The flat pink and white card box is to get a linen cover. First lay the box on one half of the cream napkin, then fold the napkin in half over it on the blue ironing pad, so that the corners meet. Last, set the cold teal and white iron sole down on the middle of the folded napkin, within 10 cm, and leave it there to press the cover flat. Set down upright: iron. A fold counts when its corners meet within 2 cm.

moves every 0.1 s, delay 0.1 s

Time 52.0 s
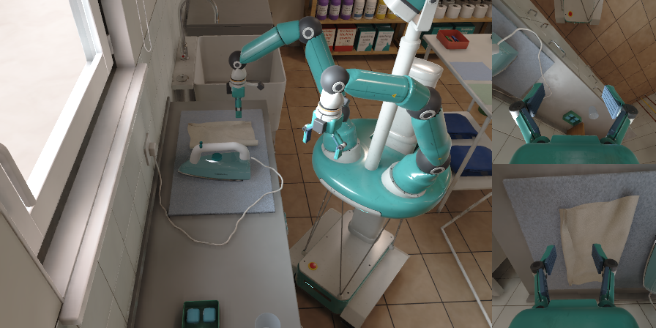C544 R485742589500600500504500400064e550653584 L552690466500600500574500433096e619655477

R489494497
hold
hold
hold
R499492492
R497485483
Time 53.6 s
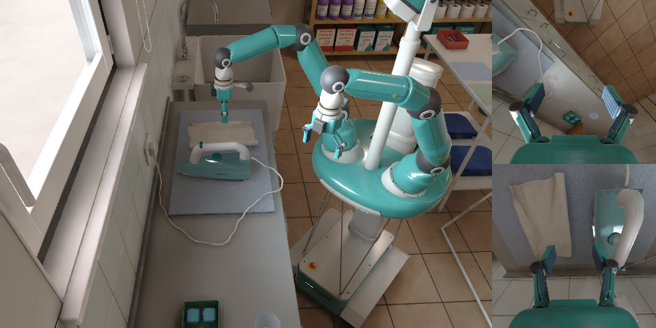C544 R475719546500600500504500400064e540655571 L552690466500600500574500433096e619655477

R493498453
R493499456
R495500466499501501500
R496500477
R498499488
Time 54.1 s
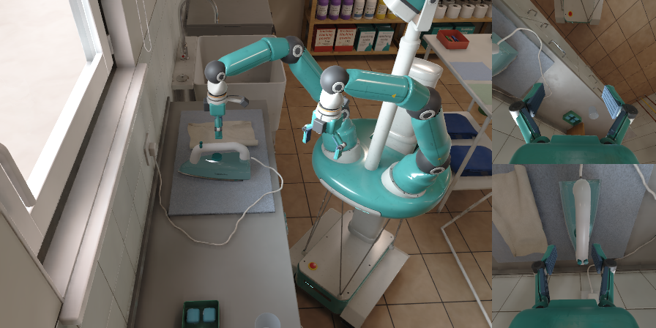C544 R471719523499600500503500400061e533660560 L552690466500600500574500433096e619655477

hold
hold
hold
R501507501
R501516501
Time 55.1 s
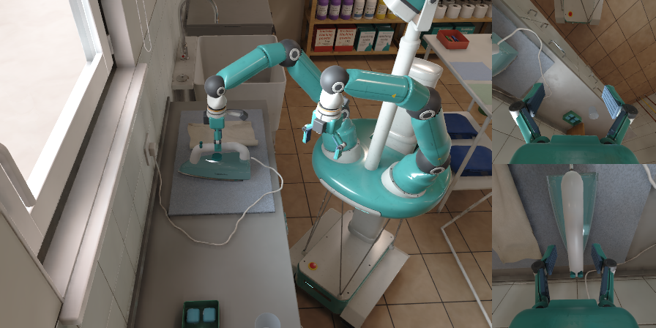C544 R471732521500600500503500400061e530662559 L552690466500600500574500433096e619655477

R501516501
R501508501
hold
hold
R501499500500499500460
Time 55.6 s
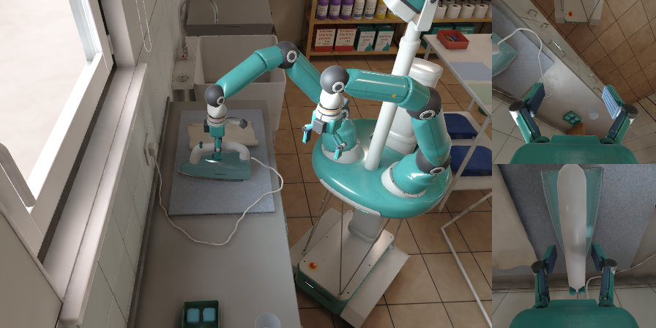C544 R471738521500600500503500400061e530663559 L552690466500600500574500433096e619655477

R501499500500499500460
R500498500500500500460
R500498500500500500460
R500499501500500500461
R501499502
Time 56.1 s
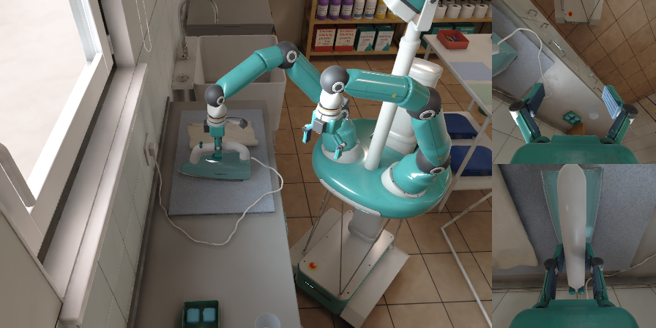C544 R471738521500600500503500400028e530663559 L552690466500600500574500433096e619655477

hold
hold
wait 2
R501489502
R501477503
R500465505
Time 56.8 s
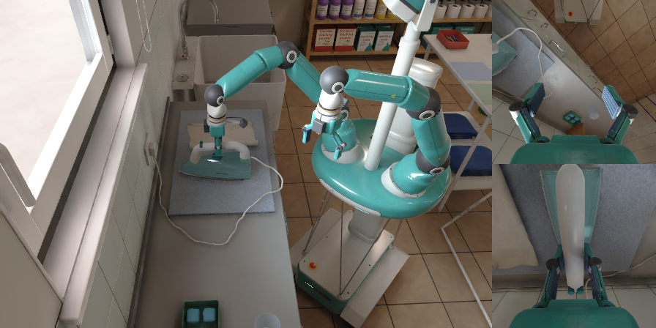C544 R471736521501600500503500400028e530663559 L551690466500600500574500433096e619655477

R500458509
R499466523
R497478537
R497489548
R497492551
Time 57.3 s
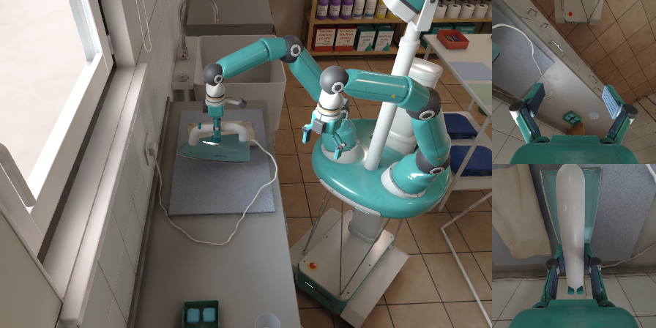C544 R470724536501600499503499400028e534659567 L551690466500600500574500433096e619655477

R498493551
R497493551
R497494551
R497496550
R498500543
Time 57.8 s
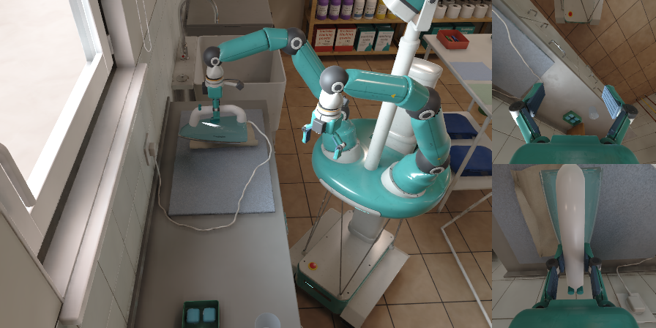C544 R467723563501600499503499400028e538658576 L551690466500600500574500433096e619655477

R499507534
R500514521
R500517510
R501512503
R501506501
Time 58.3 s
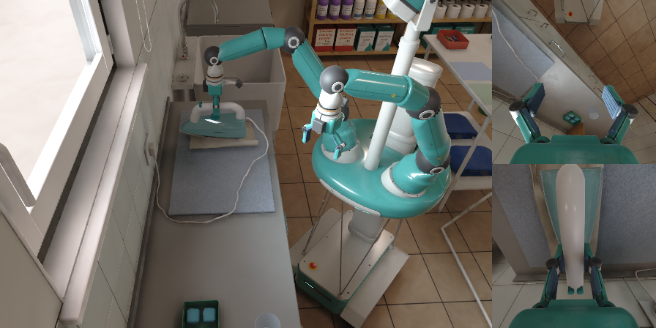C544 R467733574500600500503500400028e537659580 L551690466500600500574500433096e619655477

R501503500
R502503500
hold
hold
hold
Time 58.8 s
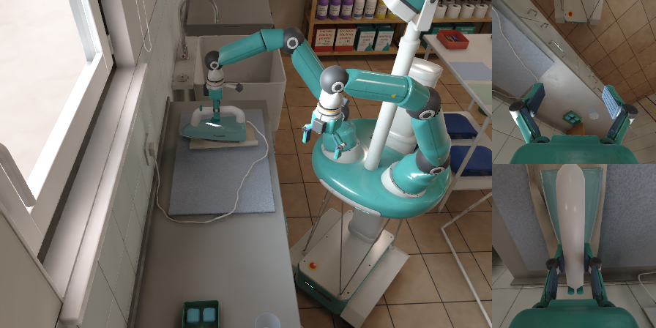C544 R467735574500600500503500400028e536659580 L551690466500600500574500433096e619655477

R501496500
R501498500
R501500501
R501502501
R501495500
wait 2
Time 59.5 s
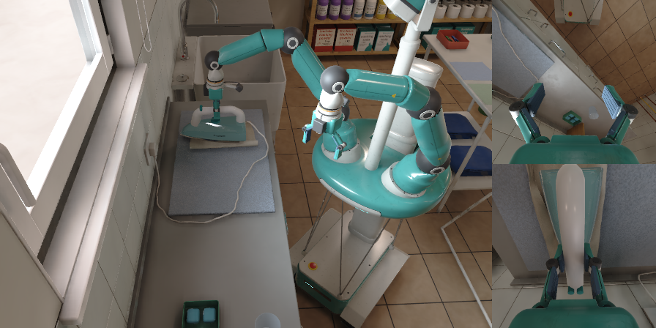C544 R467735574501600500503500400028e536660580 L551690466500600500574500433096e619655477

hold
hold
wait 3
R501499501500500500536
hold
hold
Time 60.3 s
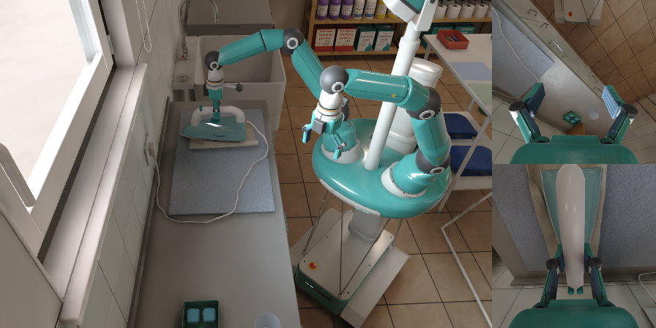C544 R467735574500600500503500400030e536659580 L552690466500600500574500433096e619655477

hold
hold
hold
hold
R500492500
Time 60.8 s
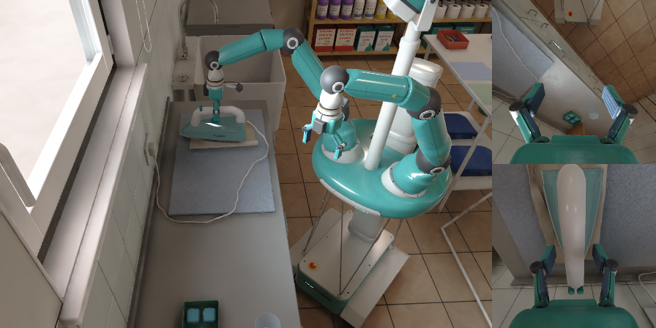C544 R467735574500600500503500400064e536660580 L552690466500600500574500433096e619655477

R500482500
R501470501
R503461501
R510458505
R518460510
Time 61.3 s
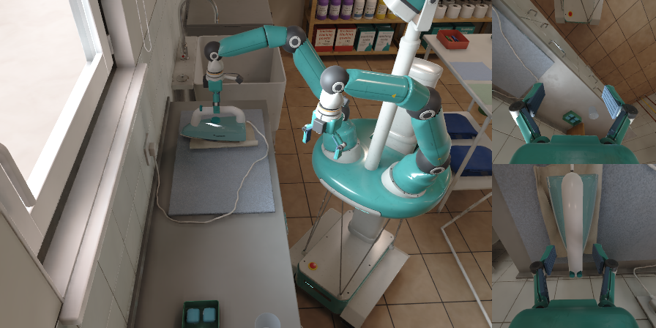C544 R468722574500600500503500400064e540657580 L552690466500600500574500433096e619655477

R527467516
R533474519
R536479520
R535481519
R528485516
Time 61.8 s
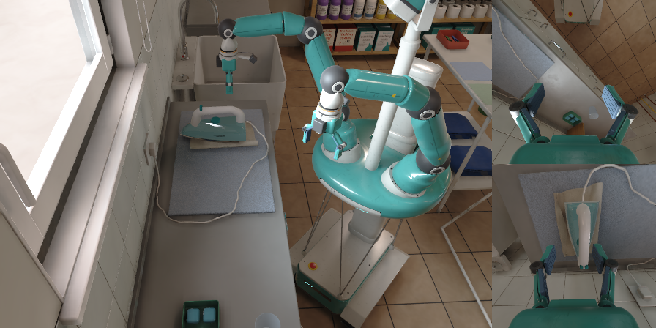C544 R484707583500600500503500400064e557649583 L552690466500600500574500433096e619655477

R520489512
R511493507
hold
R501499500
hold
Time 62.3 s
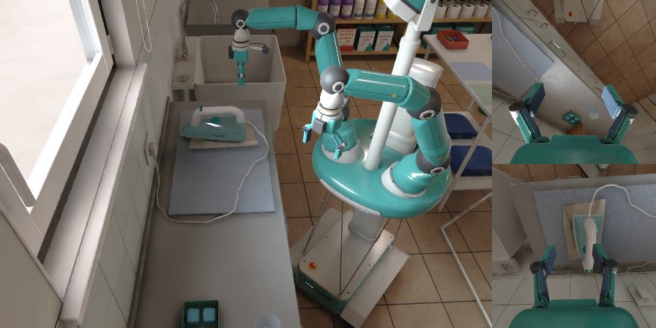C544 R491703587500600500503500400064e563648583 L552690466500600500574500433096e619655477

hold
hold
hold
hold
hold
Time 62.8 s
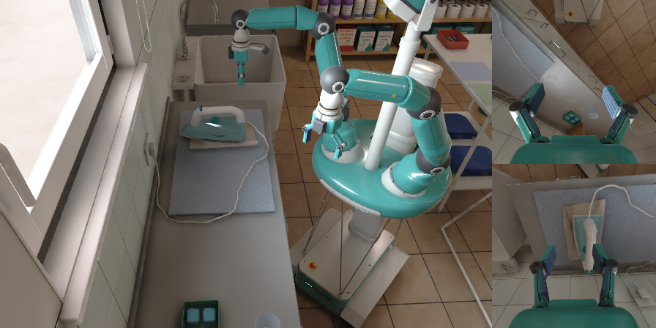C544 R491703587500600500503500400064e563648583 L552690466500600500574500433096e619655477

hold
hold
hold
hold
hold
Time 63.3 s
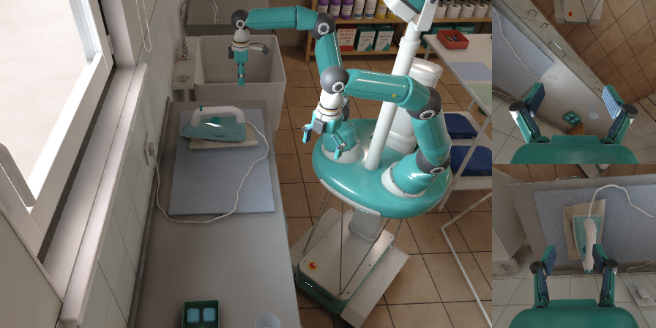C544 R491703587500600500503500400064e563648583 L552690466500600500574500433096e619655477

done
